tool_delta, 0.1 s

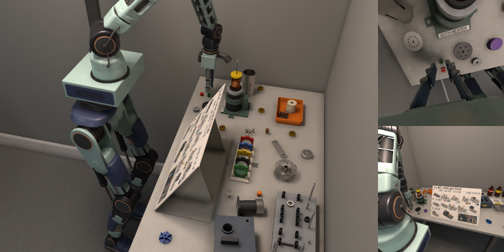R 88 1052 1453, 0 100 1, -25 1 -97, 29. Base. Camera 1109, 0 66 75, 100 0 0

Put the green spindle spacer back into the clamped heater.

R500500503 B500500500
